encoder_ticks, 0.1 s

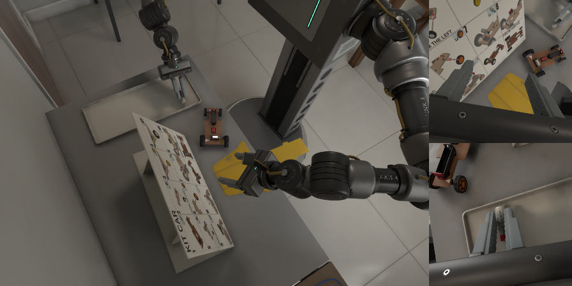R joints 55 48 -85 115 -37 -14 -118, 444 -129 45, 17 64 -74, 96 -26 0, 12. L joints 80 61 -78 109 -52 13 -109, 539 251 235, 24 -67 -71, -94 -34 0, 74. Torso joints 770. Base. Camera 801 436 1032, -31 -31 -90, -79 61 6
2679,2597,1084,3355,1622,1888,702,12,2955,2747,1159,3287,1454,2200,805,74,770,0,0,2048

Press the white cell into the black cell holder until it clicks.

2684,2571,1089,3429,1606,1778,809,8,2955,2747,1159,3286,1454,2201,804,74,770,0,0,2048
